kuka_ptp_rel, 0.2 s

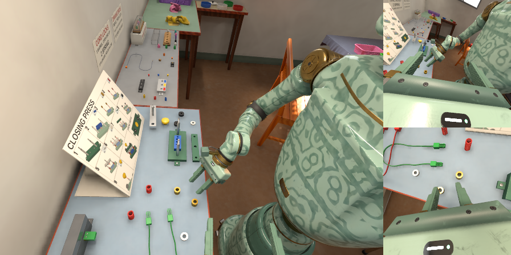R joints 19 27 -52 122 32 -88 -120, 407 -63 76, 57 28 -77, 45 -89 0, 41. L joints 18 37 0 115 154 -107 163, 358 172 315, -14 -97 -18, -99 12 10, 110. Torso joints 376. Base. Camera 503 326 738, -10 -71 -70, -99 4 10

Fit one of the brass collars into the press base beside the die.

R: PTP_REL {A1 1.03, A2 -2.77, A3 -2.86, A4 -3.47, A5 -2.61, A6 2.41, A7 -1.44}
L: PTP_REL {A1 -0.04, A2 0.03, A3 0.04, A4 0.00, A5 0.05, A6 -0.02, A7 -0.03}
